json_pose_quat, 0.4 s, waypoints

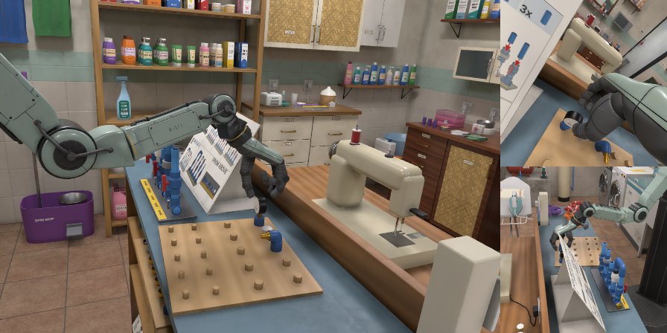R 701 -335 110, 3 -3 -100, 72 -70 4, 42, tips 19 25 149, 31 87 150, 8 86 150, -13 48 80. Camera -170 -747 500, 84 44 -32, 48 -88 6
{"arm": {"position": [0.701, -0.335, 0.110], "rotation": [0.021, 0.921, 0.390, 0.006], "gripper": 0.042, "thumb": [0.019, 0.025, 0.149], "index": [0.031, 0.087, 0.150], "middle": [0.008, 0.086, 0.150], "ring": [-0.013, 0.048, 0.080]}}

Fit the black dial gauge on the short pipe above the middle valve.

{"arm": {"position": [0.702, -0.334, 0.080], "rotation": [0.021, 0.921, 0.390, 0.011], "gripper": 0.028, "thumb": [0.019, 0.031, 0.148], "index": [0.031, 0.079, 0.150], "middle": [0.008, 0.077, 0.150], "ring": [-0.013, 0.048, 0.079]}}
